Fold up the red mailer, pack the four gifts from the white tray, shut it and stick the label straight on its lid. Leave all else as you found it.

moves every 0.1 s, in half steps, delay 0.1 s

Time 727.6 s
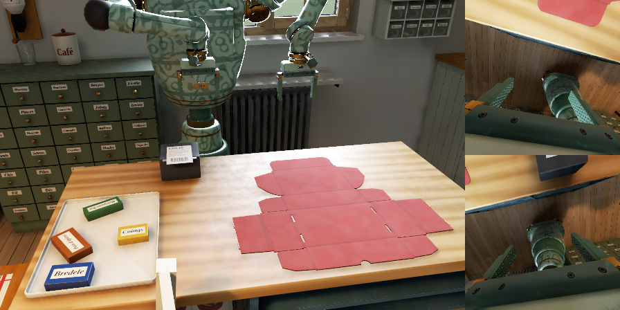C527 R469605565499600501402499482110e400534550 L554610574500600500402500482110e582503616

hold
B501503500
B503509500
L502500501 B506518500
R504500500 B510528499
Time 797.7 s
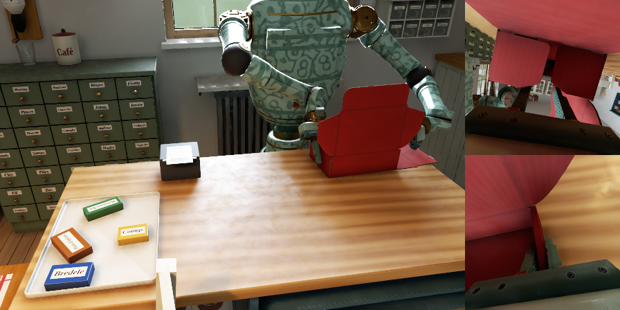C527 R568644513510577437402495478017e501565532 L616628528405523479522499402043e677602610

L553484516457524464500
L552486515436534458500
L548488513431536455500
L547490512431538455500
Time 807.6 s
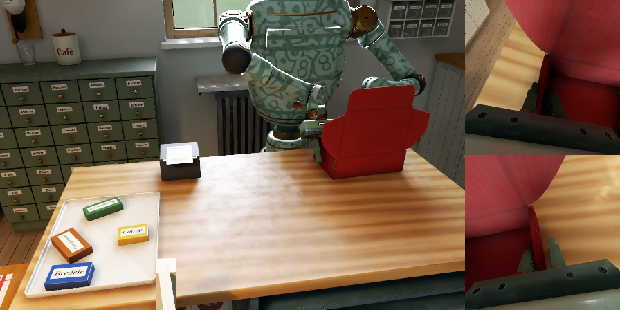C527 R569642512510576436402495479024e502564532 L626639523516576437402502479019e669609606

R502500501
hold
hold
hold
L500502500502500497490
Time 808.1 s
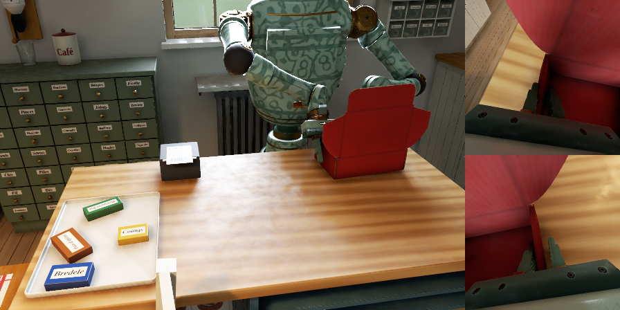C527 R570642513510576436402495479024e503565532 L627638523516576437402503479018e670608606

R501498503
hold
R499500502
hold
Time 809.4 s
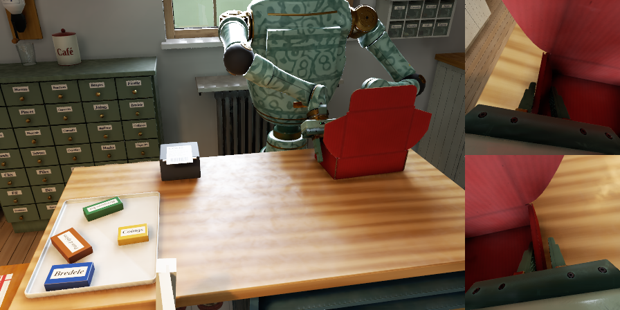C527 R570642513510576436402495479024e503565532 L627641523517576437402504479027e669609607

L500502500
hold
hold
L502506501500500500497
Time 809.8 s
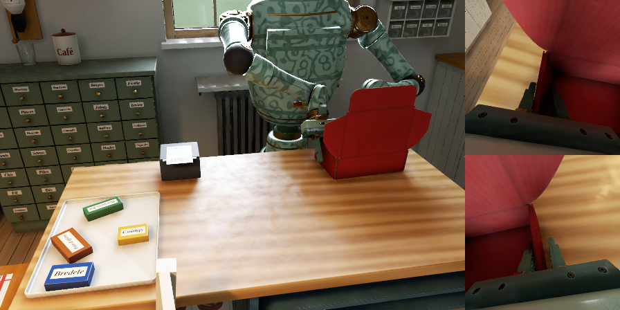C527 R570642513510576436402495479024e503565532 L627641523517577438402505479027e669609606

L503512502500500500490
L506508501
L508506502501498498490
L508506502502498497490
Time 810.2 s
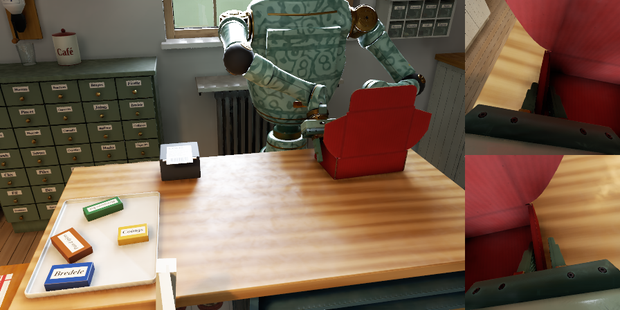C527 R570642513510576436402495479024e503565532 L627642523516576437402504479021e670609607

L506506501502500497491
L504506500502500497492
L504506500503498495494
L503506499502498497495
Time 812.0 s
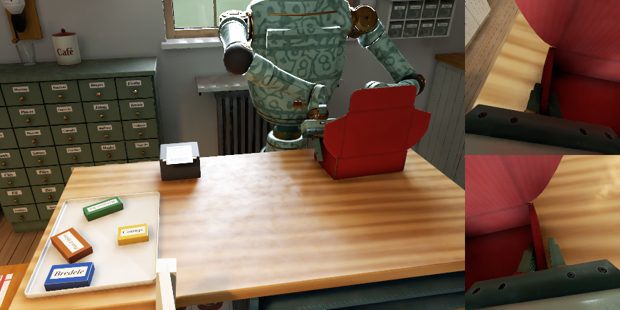C527 R570642513510576436402495479024e503565532 L628644524516578439402504479010e669609607

R501500498
hold
hold
L502524497
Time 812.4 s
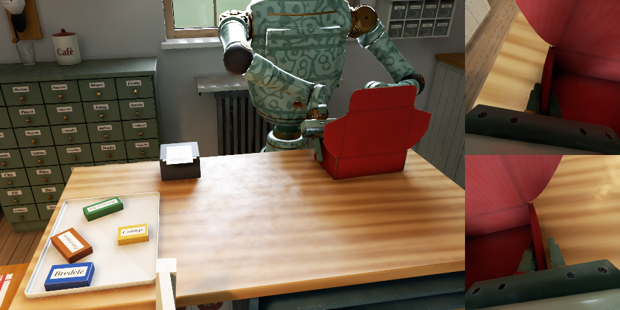C527 R570642513510576436402495479024e503565532 L628644524516578440402504479010e669609607

L502526497
hold
hold
L502512497493500496510
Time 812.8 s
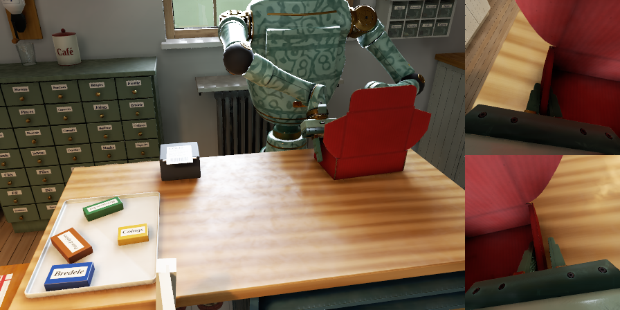C527 R570642514510576436402495479024e503565532 L628644524516579440402504479010e669609607

L502500497493500496522
L502484497
L502472497e505492496
L498478499
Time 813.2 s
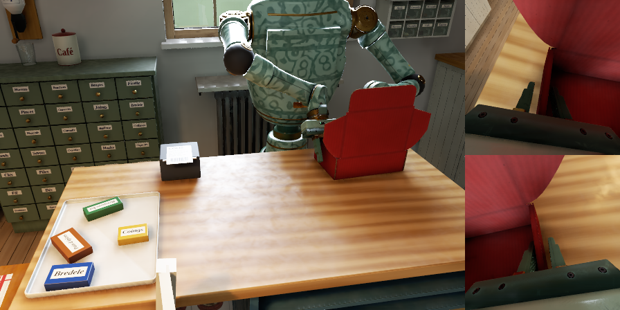C527 R570642513510576436402495479024e503565532 L628643524517578440402505479032e669609607

L497492501
L500498500
hold
hold
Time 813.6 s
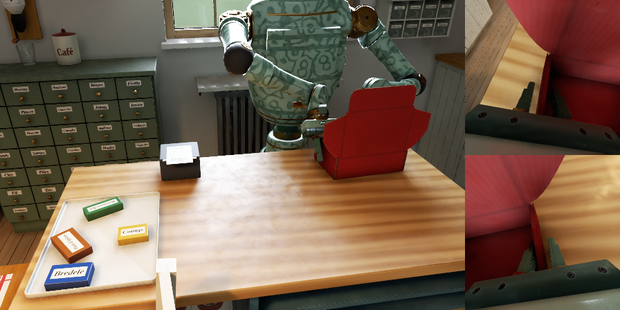C527 R570642513510576436402495479024e503564532 L628640523518577438402505479032e670609607

hold
L498488508508500502503
R502500501500500500497 L498474515516500508510
R503500502 L497454524528498512500
R503502502500500500497 L496442530537498513503
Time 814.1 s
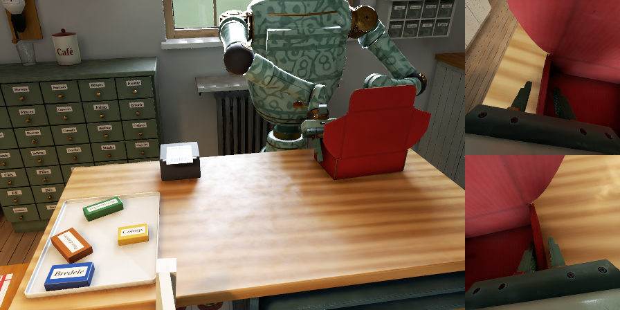C527 R570642513510576436402495479020e503564532 L628637525515581443402504479042e670608605

L493448526531500510500
R502500501500498500497 L496458518524500507497
R502500501 L501458510522498506500
R497500501500500500497 L505452503525498506497
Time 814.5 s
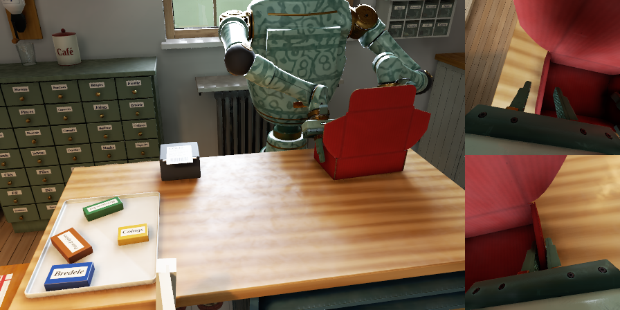C527 R571642513510576436403495478014e504565532 L627625531508593464402500478042e672600594

R484502495 L506460501521500504500
R467500489500502500497e473490498 L505472503515500502497
R442500483e452486498 L504478505512500503500
R425500477e431486502 L502478504511500502500
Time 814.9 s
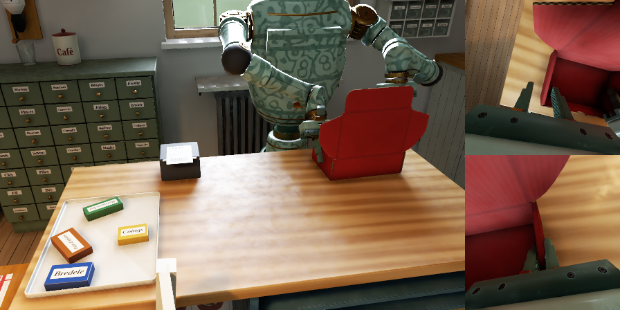C527 R567642512510576436402495479010e500564532 L628618531505597476403500478036e674592589

R414500473499502502500e421486506 L501486503507500500500
R411500473e421484510
R409498472501504503500e417488517
R410498470e408504528
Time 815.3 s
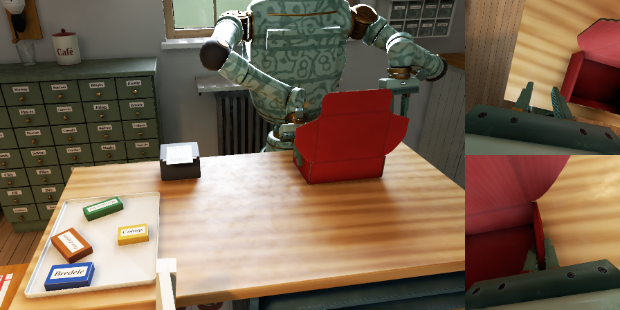C527 R547642506509576436402495480010e478560534 L628615531505598482402500478036e675588587

R407500471e411506534
R407500471499504502500
R409500472e423502542
R411500473e428502545
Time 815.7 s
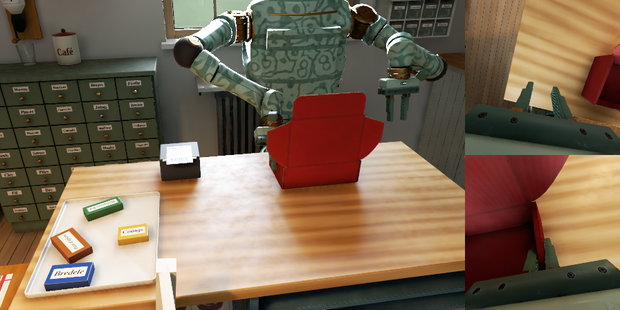C527 R529642500508576436402495482010e463561540 L628615531504598482402500478036e675588587

R409500472499504502500e436492543
R412500471
R430498476
R450498486499502502518e470506529
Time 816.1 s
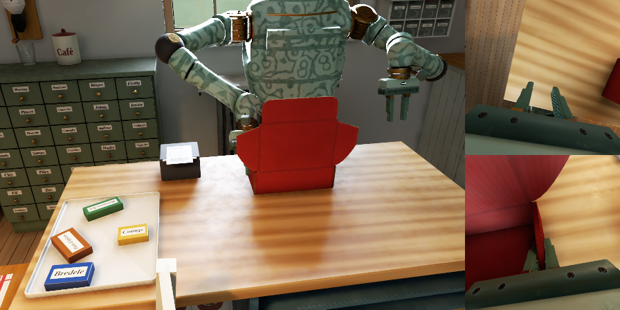C527 R507642493507576436401495483010e447559552 L628615531505598482402500478036e675588587

R474500493e481510519
hold
R500498500
R501494503502500501500
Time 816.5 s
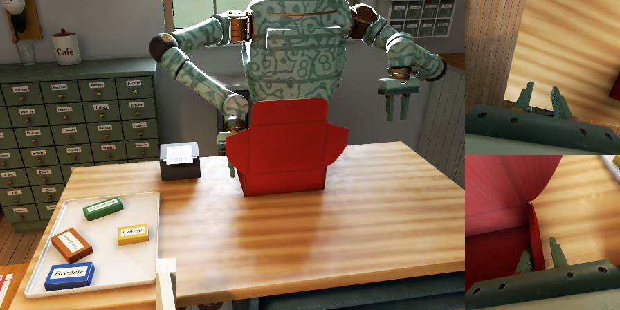C527 R502642491506576436401495484028e444561554 L628615531505598482403500478036e675588587

R500474512507500500500
R495450523515500498509
R486424534521500496500
R473408540523502498510
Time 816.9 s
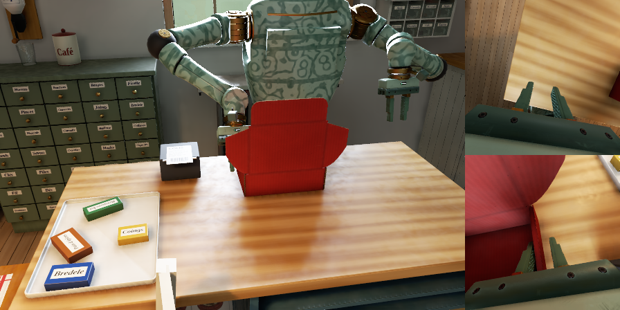C527 R501634495507581442401497484037e440554558 L628615531505598482403500478036e675588587

R449410541517502499500
R423422537510500499513
R405436533504504500500
R395446534503508499514
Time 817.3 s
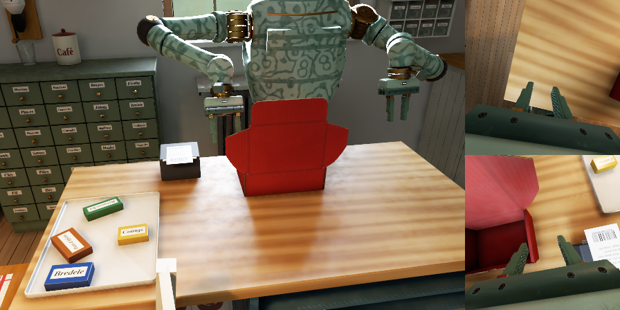C527 R491617502508587450401500484060e431550572 L628615531504598482402500478036e675588587

R388454532504510500500
R384462532506512501514
R384464532506514501500e488536580
R382464531506514501515e494538571
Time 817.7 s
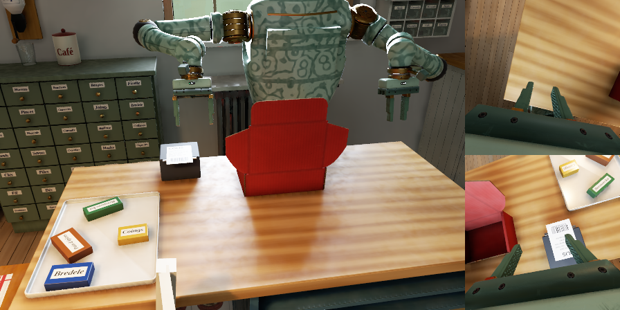C527 R467607509505588453400501491088e422556595 L628615531504598482403500478036e675588587

R381464533506514501500e498534560
R387466531506514501507e500522545
R406472527505512503500e502516532
R432480519503508502500
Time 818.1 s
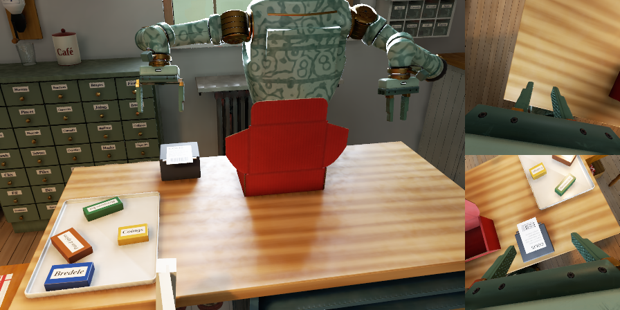C527 R442599516500590456400501501110e422563608 L628615531504598482402500478036e675588587

R463490510
R486496503502502501500
hold
hold
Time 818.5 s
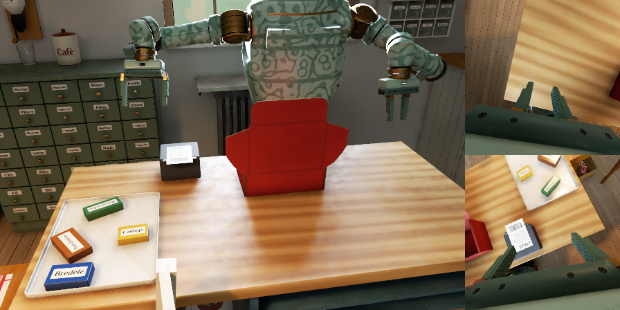C527 R432596518498591458400500504110e422564611 L628615531505598482403500478036e675588587

hold
B499499502
B498496505
B496493508
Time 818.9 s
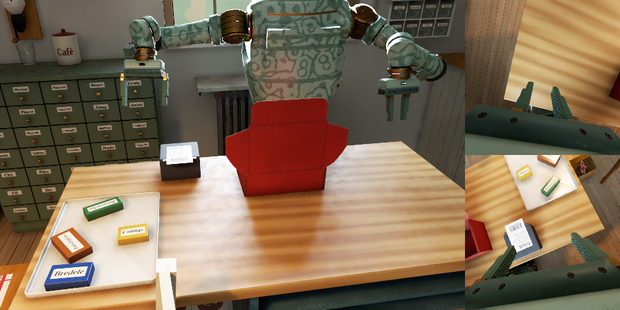C527 R433596518498591458400500504110e422564611 L628615532505598482403500477036e675588587

B494490511
B493487514
B492485518
R500500500 B490482521
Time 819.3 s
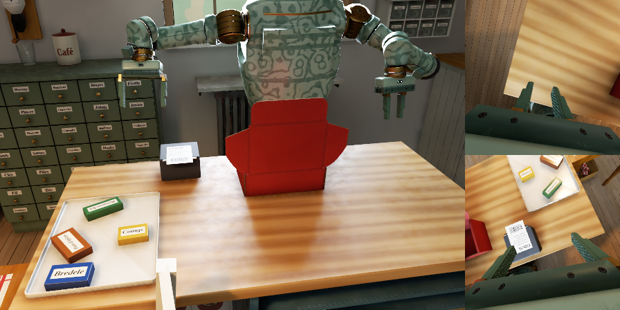C527 R432596514500591458400500500110e417564607 L627615537505598482404500473036e671588595

B488479524
B487477526
B486475529
B485472532
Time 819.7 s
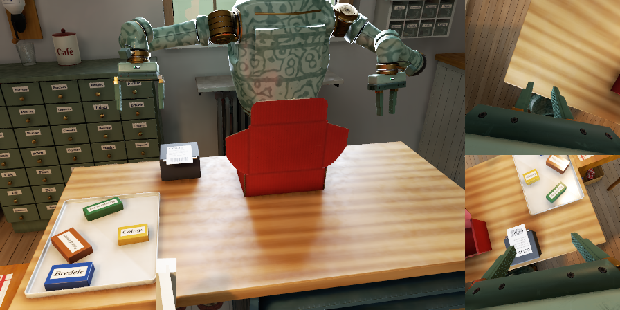C527 R431596510503591458400500493110e411564601 L624615546507598482406500466036e665588605

B484470535
B483468536
B481466538
B480464541
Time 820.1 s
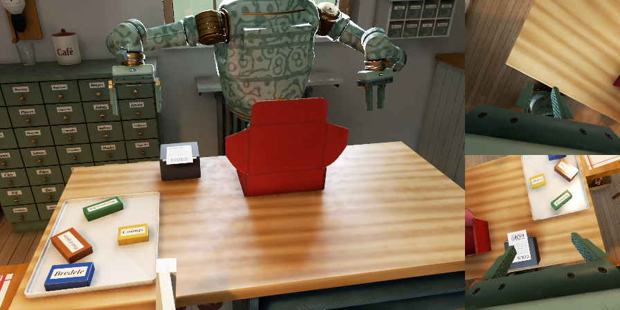C527 R431596501508591458402500482110e401564591 L619615558509598483410500456036e653588621

B480463542
B480461544
B479459546
B478459547
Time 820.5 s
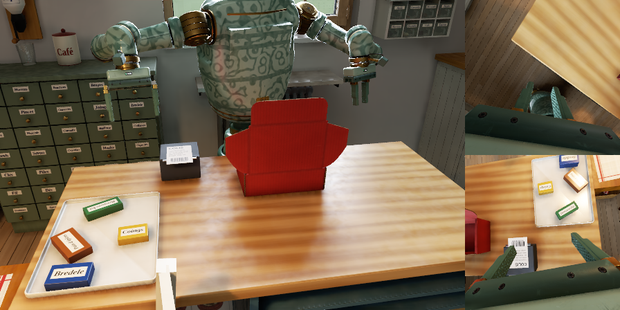C527 R432596490514591460406500467110e387564572 L609615575511598485418500443036e631588644

B477458547
B477457548
B478457549
B478457549
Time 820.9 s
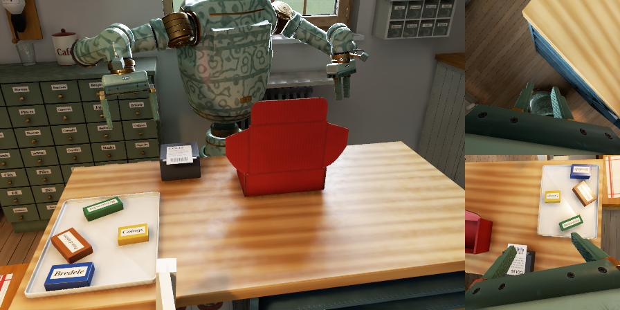C527 R434596481519591462411500455110e380564559 L598615588513598486426500433036e615588657

B477457549
B477456549
B477457549
B477457548
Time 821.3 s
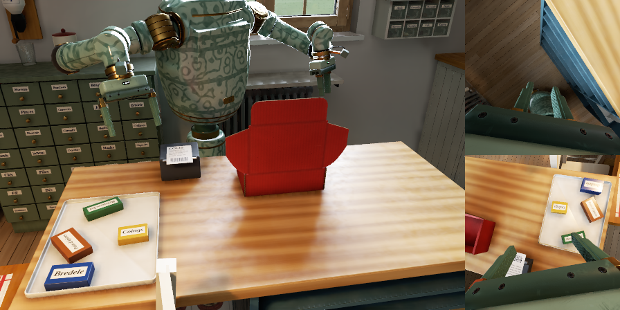C527 R438596470524591465418500442110e373564539 L584615601515598488437500422036e590588672

B478458547
B479459546
B479461544
B480462543
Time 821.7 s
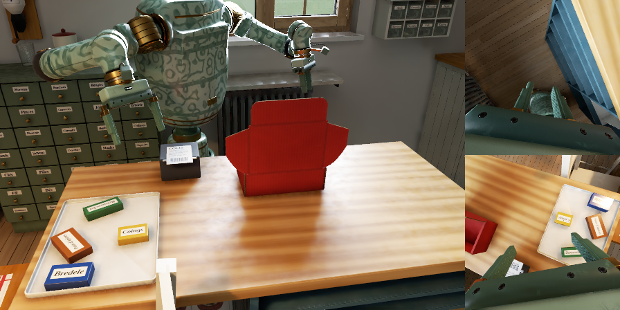C527 R444596459530591470429500430110e368564514 L567615612517598491450500413036e558588684

B481463542
B481465540
B482467538
B483469536
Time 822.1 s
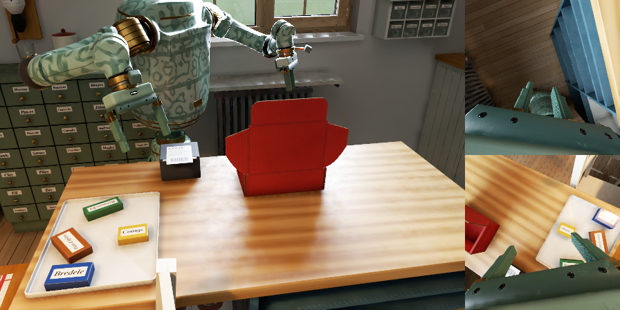C527 R450596452533591474438500421110e368564497 L552615619518598493462500408036e534588689

B484471533
B485473531
B486475528
B488478525
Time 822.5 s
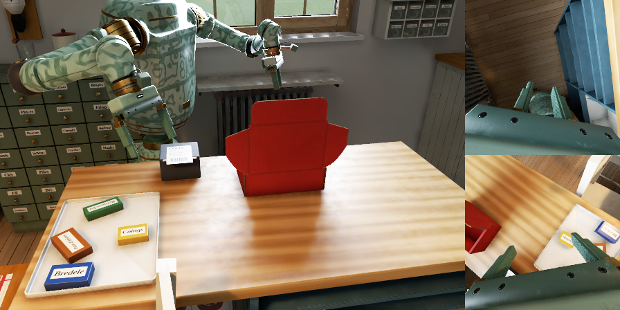C527 R454596447535591477446500416110e369564487 L542615623518598495470500405036e520588691

B490481522
B490483520
B492485517
B493488514
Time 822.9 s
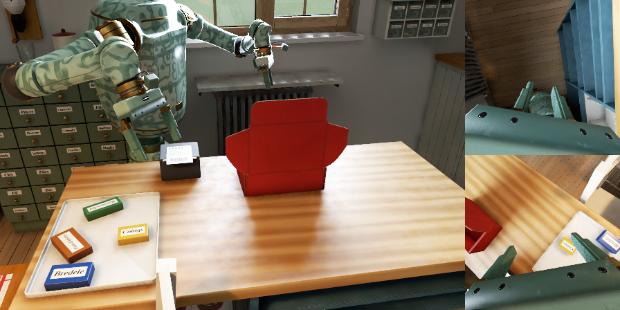C527 R459596444537591480452500412110e371564475 L533615626519598496477500403036e504588692

B495491510
B497494506
B498497503
hold
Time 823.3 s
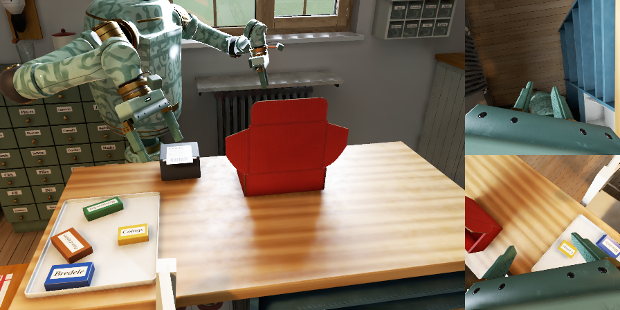C527 R460596443537591480454500411110e371564472 L530615626519598496479500402036e500588692

hold
hold
hold
hold
hold
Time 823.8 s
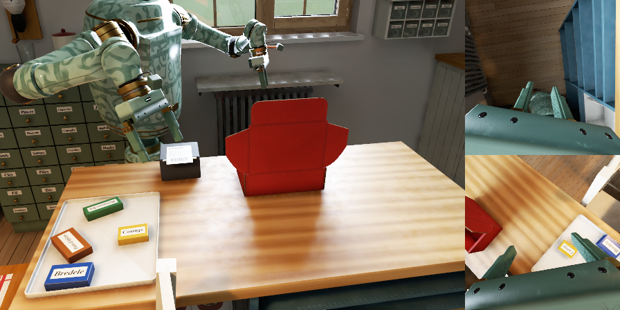C527 R460596443537591480454500411110e371564472 L530615626519598496479500402036e500588692

R500504500e496490500 L500504500e505488508
R500516500e493474500 L500516500e516472519
R500530500e492472502 L500532500e522472525
R502542501e495482504 L499546502e520488522
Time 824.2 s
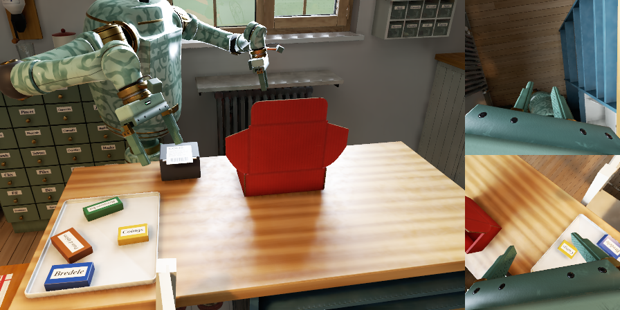C527 R460599443537591480454500411110e370561472 L530618626519598497479501402036e501585694

R502552501499500502500e500486504 L501554503501500503500e517502515
R500550500e501490506 L502548501e515512509
R498540499e501498506 L500540500e514516508
R497536501e502502508 L497534501e512518507
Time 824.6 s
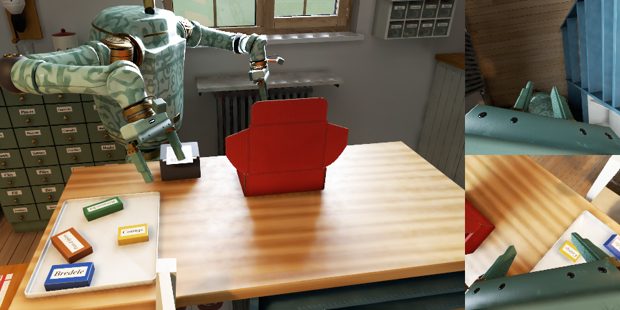C527 R460611443537591480453499412110e370558474 L531630626518598497480501402036e506586697

R497534501e504498509 L497534501e513520506
R499538502e508490510 L499538502e513520506
R500536500e510484511 L500536500e513518506
R499526502e512478515 L498526499498502499500e513512506
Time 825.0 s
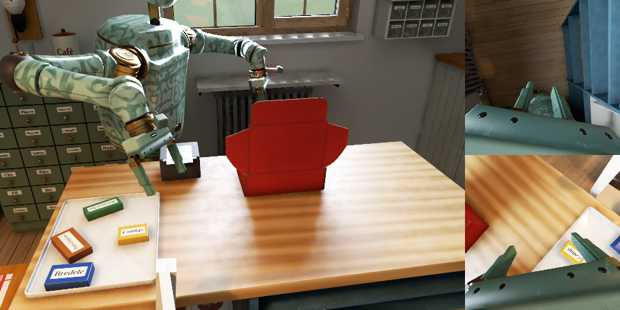C527 R460620443537591480453500412110e372557476 L531638626518598497479501402036e509590698

R497512501501498498500e512472519 L497512501e513504506
Re506476513 Le508496502
L499498502
hold
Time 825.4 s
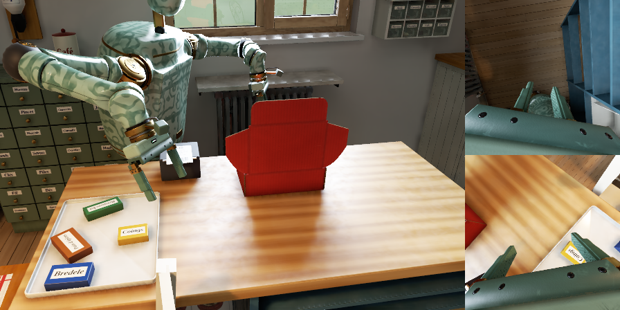C527 R460621443538591481454500411110e373552478 L531640626518598496479500402036e511590699

R499502502
R499502502500500500497
R488502497501502503500
R466504491503506507497
